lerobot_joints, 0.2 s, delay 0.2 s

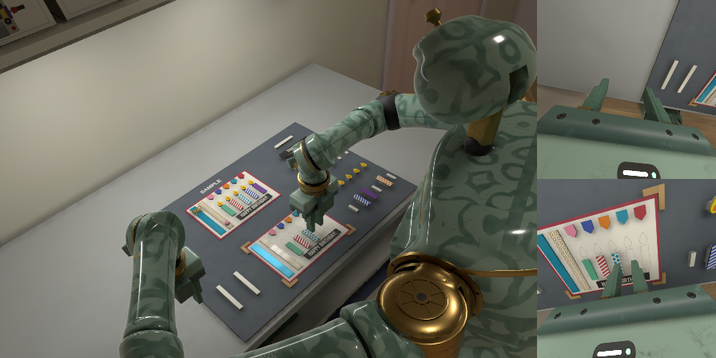R joints 69 29 -74 117 110 -127 142, 398 -90 40, 0 0 -100, -26 -96 0, 18. L joints 96 53 -90 104 121 -106 69, 494 270 109, 0 0 -100, -26 -96 0, 60. Torso joints 284. Base. Camera 35 591 893, 43 -60 -67, -85 -51 -8
{"right_j1.pos": 68.7, "right_j2.pos": 28.9, "right_j3.pos": -74.2, "right_j4.pos": 116.9, "right_j5.pos": 110.5, "right_j6.pos": -126.9, "right_j7.pos": 142.0, "right_grip.pos": 16, "left_j1.pos": 96.2, "left_j2.pos": 53.4, "left_j3.pos": -90.2, "left_j4.pos": 104.1, "left_j5.pos": 121.1, "left_j6.pos": -106.2, "left_j7.pos": 69.2, "left_grip.pos": 54, "t1.pos": 284.3, "forward.pos": 0.0, "left.pos": 0.0, "turn_left.pos": 0.0}

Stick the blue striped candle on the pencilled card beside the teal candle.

{"right_j1.pos": 65.5, "right_j2.pos": 42.1, "right_j3.pos": -70.9, "right_j4.pos": 128.1, "right_j5.pos": 111.6, "right_j6.pos": -126.1, "right_j7.pos": 139.3, "right_grip.pos": 19, "left_j1.pos": 96.2, "left_j2.pos": 53.4, "left_j3.pos": -90.2, "left_j4.pos": 104.2, "left_j5.pos": 121.1, "left_j6.pos": -106.1, "left_j7.pos": 69.1, "left_grip.pos": 54, "t1.pos": 284.6, "forward.pos": 0.0, "left.pos": 0.1, "turn_left.pos": 0.0}
